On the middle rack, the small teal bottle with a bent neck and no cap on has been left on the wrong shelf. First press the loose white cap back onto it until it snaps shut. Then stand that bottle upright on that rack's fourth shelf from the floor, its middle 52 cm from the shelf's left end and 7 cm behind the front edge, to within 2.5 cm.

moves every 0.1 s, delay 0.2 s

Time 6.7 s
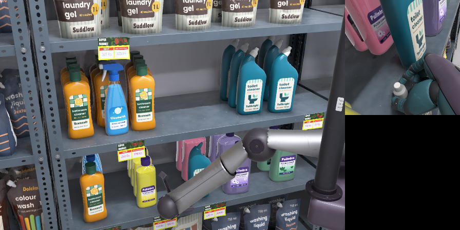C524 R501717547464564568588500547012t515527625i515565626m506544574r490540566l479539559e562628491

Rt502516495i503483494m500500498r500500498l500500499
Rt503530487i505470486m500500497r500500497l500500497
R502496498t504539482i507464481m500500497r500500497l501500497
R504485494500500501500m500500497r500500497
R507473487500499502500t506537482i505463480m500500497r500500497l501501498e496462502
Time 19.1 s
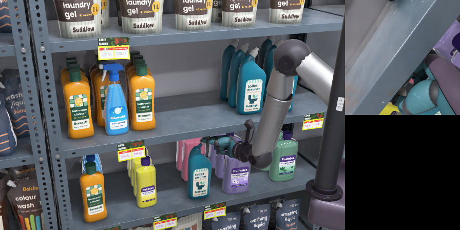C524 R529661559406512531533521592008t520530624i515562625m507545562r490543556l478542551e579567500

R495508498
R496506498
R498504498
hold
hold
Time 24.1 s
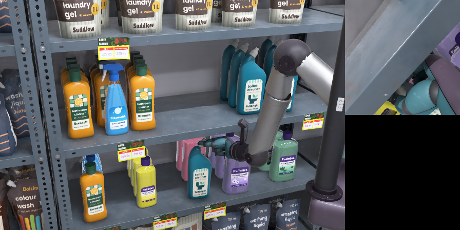C524 R527664559407521531535519592008t522530624i515561625m507545562r490543556l478542551e579566498

R500500499
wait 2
R500501499501501500500
R500502498
R500503498502502499500
R500504498503502499500
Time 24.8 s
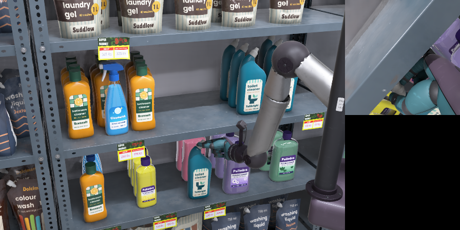C524 R526665558407521531535519592008t522530624i515561625m507545562r490543556l478542551e578567498

R500504498503502500500
R500504498503502500500
R500504498502501501500
R500503498
hold
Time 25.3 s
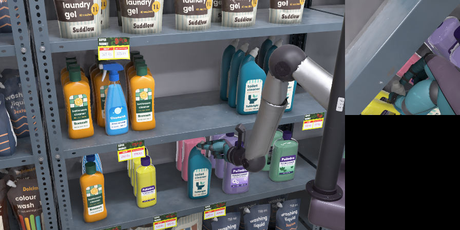C524 R526666558408520534537516591008t524530624i516561625m507545562r490543556l478542551e576570497

hold
hold
R500504498500500500500
R500505498
R500506498
R500505498500500500500
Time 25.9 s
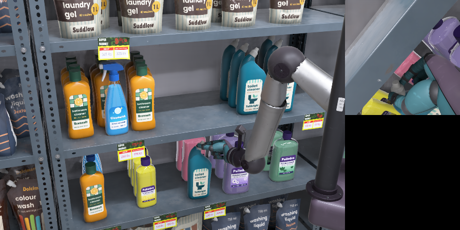C524 R526667558408519535538515592008t524530624i516561625m507545562r490543556l478542551e575571497

hold
hold
hold
R501503498499500498500
R501501499498499498500
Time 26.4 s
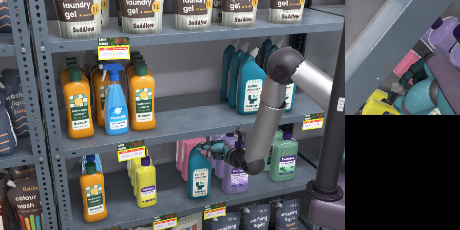C524 R526667558408518535538514592008t525530624i516561625m507545562r490543556l478542551e575572497

R501499499498498497500
R501498500498498497500
R501497500498498498500
R501497499
R501497499499499499500
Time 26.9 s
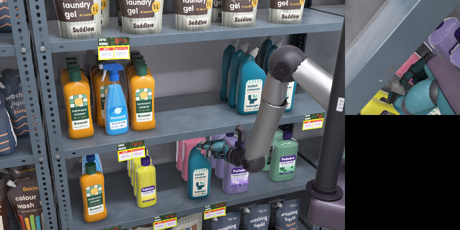C524 R526667558408521534537514592008t525530624i516561625m507545562r490543556l478542551e576570497

hold
hold
hold
R503496500501502499500
R506493499502504499500
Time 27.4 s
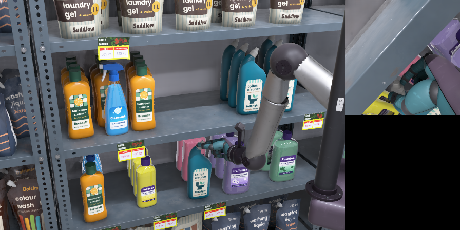C524 R526666558408522532536515592007t525531624i515561625m507545562r490543556l478542551e577569497

R509489500502506500500
R511487500502507503500t496536483
R512486500502509507500
R514486498502510510500e498499495
R520490492500510508500e498497493
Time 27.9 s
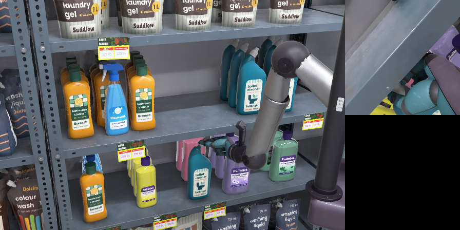C524 R528663559410521538541513590007t525531624i515561625m507545562r490543556l478542551e577567496

R527494484498508505500
R532498478497507501500
R533499476496506500500
R525500482497505499500
hold
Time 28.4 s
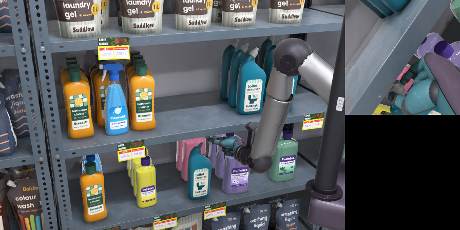C524 R537660555414515548550518585007t524531624i515561625m507545562r490543556l478542551e578565493

hold
hold
hold
R490499506500500501500
R480499513
R470499520500499501500e497507503
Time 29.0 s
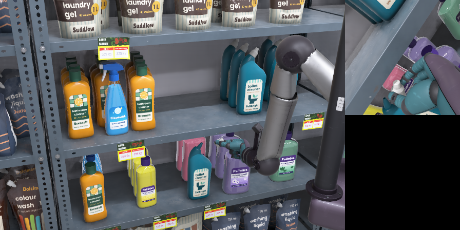C524 R542660551416517551553519582007t524531624i515561625m507545562r490543556l478542551e579562492

R468499521499500500500e497507502
R474501515496502498500e498502499
R481503507492506495500
R487505501489508493500
R490506497487509492500t495536483i507464480
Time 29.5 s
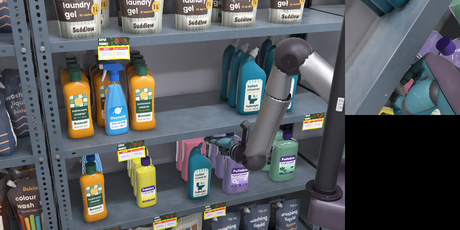C524 R532660558416517551553520582007t524531624i515561625m507545562r490543556l478542551e578564493

R491506496486509492500
R492505497486508492500
R493505497487506493500
R494505498490504494500
R495504498493502496500
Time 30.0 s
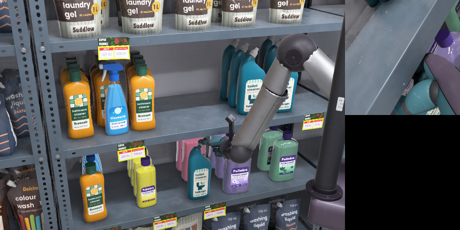C524 R528663558424533556564527572008t522530624i516562625m507545562r490543556l478542551e580561491

R497504499496501497500
Rt500537483
hold
hold
hold
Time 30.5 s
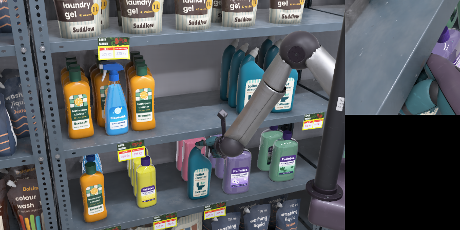C524 R526665557428543555568530567008t522530624i516561625m507545562r490543556l478542551e581559491

hold
R501503499500500501500
R501504499501500502500
R501506499501501503500
R501507498501501504500
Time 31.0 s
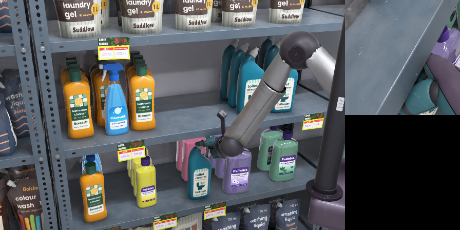C524 R526665557428543555569530566008t523530624i516561625m507545562r490543556l478542551e581560491

hold
hold
hold
R501504499
hold
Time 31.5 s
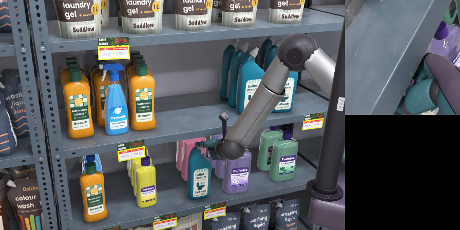C524 R526666557427539556568532566008t525530624i516561625m507545562r490543556l478542551e580561492

hold
R501505498501500500500
R501506498502501500500
R501507498
R500506498501501500500
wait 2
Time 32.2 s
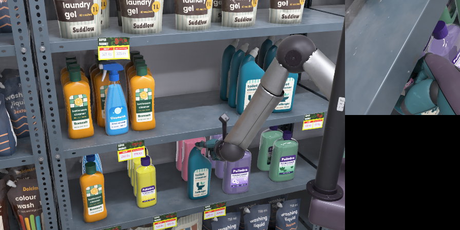C524 R526666557427538558568531566008t525530624i516561625m507545562r490543556l478542551e579562492

hold
R501504499498499499500t494537483
R501502499
R501500499497498498500
R501499500497498498500
R501498500497498498500
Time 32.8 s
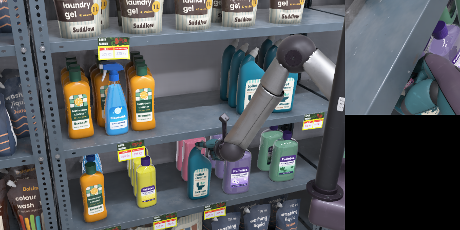C524 R526666557427538557568531566008t525530624i516561625m507545562r490543556l478542551e579562492

R502497500
hold
hold
hold
R501499499500500500500
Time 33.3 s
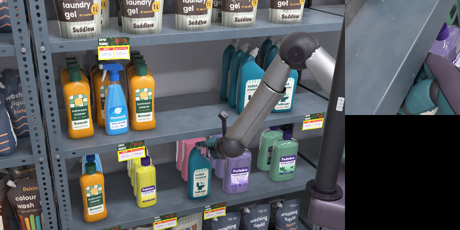C524 R526666557427541554568532566008t524530624i516561625m507545562r490543556l478542551e581560492

hold
Rt497520494i504481493
Rt501500500i500499500
Rt500498500i499502500
Rt500496499i499503499
Rt497490500i500509500m500500502r500499502l500499501
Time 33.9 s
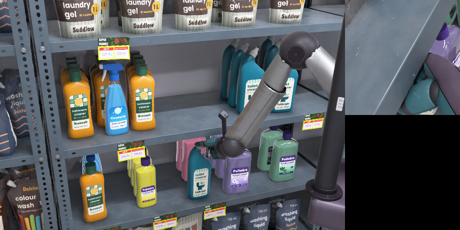C524 R526666557427542554568532566010t524529624i516563626m507545562r490543556l478542551e581560492

Rt494487500i500516500m500497504r500496504l501497503
Rt493491500i499512500m500498507r500499505l500499504
Rt495496500i500505500m500499507r500499503l500499503
Rt497499500m500501506r500501504
Rt498500500i500499500m500501504l500500503
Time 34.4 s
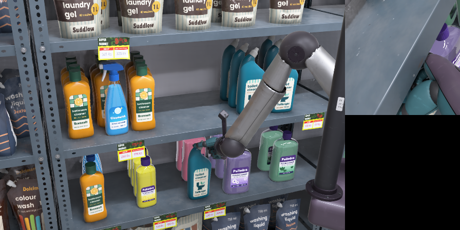C524 R526666557427541554568532566029t518516624i515578625m507542568r490541560l478540554e581560492

Rr500501503
Rr500500502l501501503
Rm500500501l501500502
Rr500499501
Rr500499501
Rl500499501
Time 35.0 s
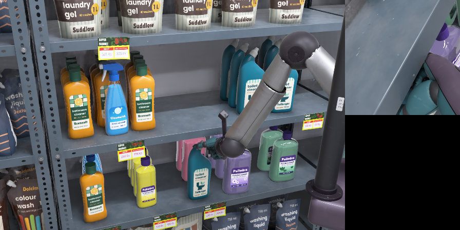C524 R526666557427542554568532566030t515516624i515578625m507543574r490540566l479539560e581560492

hold
R505499494500501500500
R513500483501503499500e497498489
R519502470503506497500t500488500i500512500
R522505458505511495500t500476500i500524500
R519509454507514494500t500477499i500522499
R513513457508517493500t500484498i501514497e477524487
R505517466509519492500e474534498
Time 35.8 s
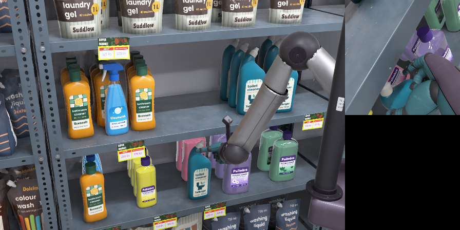C524 R531666549432542561573528562057t515498625i515597626m507543574r490540566l478539560e580559488

R499521476509520492500e473544508
R494523485509521491500e472551509
R491525491509521491500
R489525494509521491500
R487526496509520492500
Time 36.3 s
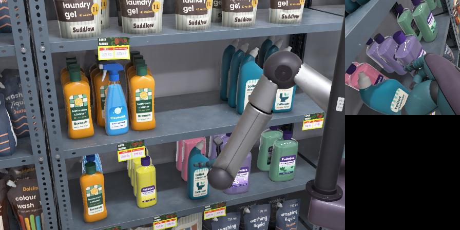C524 R532673539454540580589513544069t515488623i516601625m507543574r490540566l478539560e570571486

R489522497508517493500
hold
hold
hold
hold
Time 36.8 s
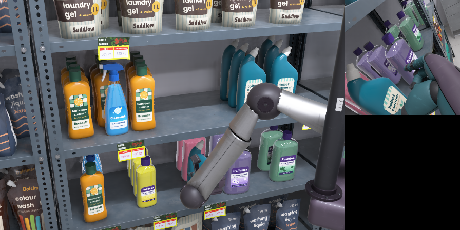C524 R529681538478534591597500524069t515488623i516601625m507543574r490540566l478539560e561592485

R501500500
hold
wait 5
Ri501505499m499501510r500499504
Ri503505499m498508530r499499521l502496510
Ri505504499m498536546r497522548l500507535
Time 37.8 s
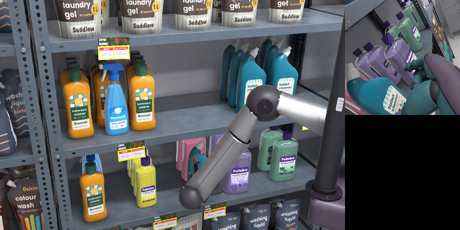C524 R529682538478534591597500523070t515488623i516601625m507543575r490540566l478539560e561594485

Ri504501500m498558537r497559549l495539547
Rm500551517r499559530l491566528
Rr500538506l493550507
Rm500510500r500517498l499525494
Rr500509498l500510496
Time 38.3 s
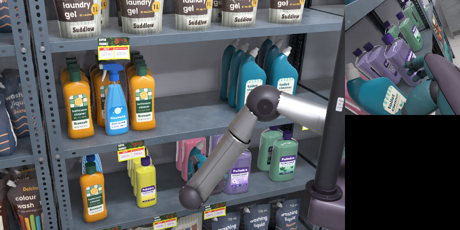C524 R529682538478534591597500523096t515488623i521606624m504601626r488595623l472588609e561594485

Rr500505499
R500503507
R498511520500498500500
R496517532500497500500
R494518536l500501500
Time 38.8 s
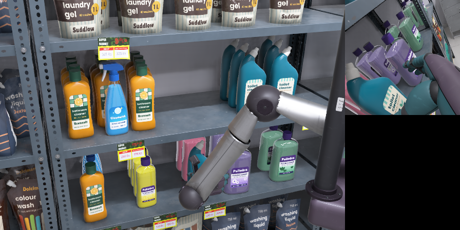C524 R529682539478534591597500523096t515488623i521606624m504607626r488607621l472604602e561594485

R494516534500498500500
R494512530
R494511528
R494509527
R495508522
